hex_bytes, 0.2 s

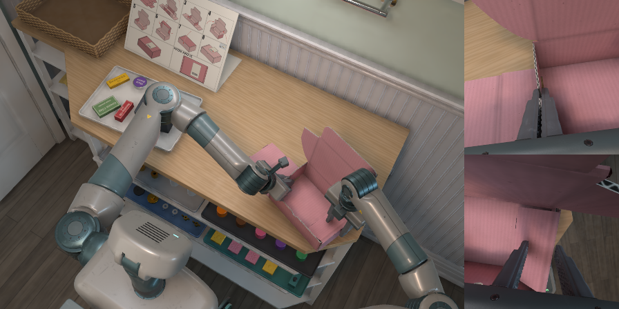R 339 1297 551, 0 100 0, 61 1 -79, 46. L 212 1345 723, 51 76 39, 61 0 -79, 2. Base. Camera 2224, 2 85 52, 100 -2 0

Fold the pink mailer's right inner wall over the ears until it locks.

8007F1896812801817B76800800800800800800FFF800800800
